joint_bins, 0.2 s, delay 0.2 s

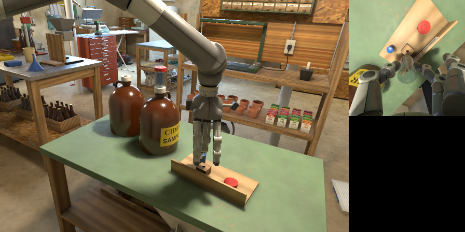R joints -10 67 -44 79 34 64 70, 682 -182 134, 0 0 -100, -69 -73 0, 32, tips 0 -29 175, 30 98 175, 0 26 177, -30 107 171. Torso joints 902. Base. Camera 121 -600 538, 65 64 -41, 72 -69 4

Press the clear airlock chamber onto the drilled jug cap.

111 108 122 151 122 126 128 28 128 128 128 128 128 128 128 128 128 128 126 129 128 128 128 128
